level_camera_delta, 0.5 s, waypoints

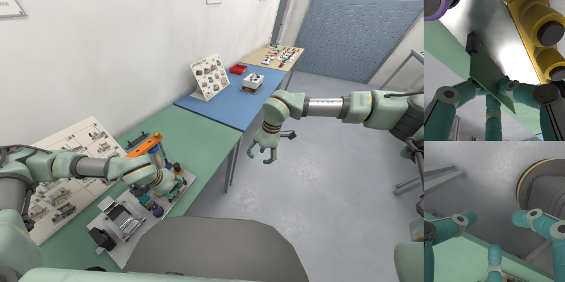R 202 468 371, 0 100 0, -50 0 -87, 47, tips 0 -31 146, 28 16 146, -27 16 146. L -151 561 274, 24 94 24, -82 7 56, 4, tips 0 11 145, 7 -6 146, -7 -6 147. Base. Camera 1493, 0 72 70, 100 0 0

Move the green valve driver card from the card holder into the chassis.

R500500500500500500501t500500500i500500500m500500500 L501500500500500500517t500507501i508497501m491496500 B500500500
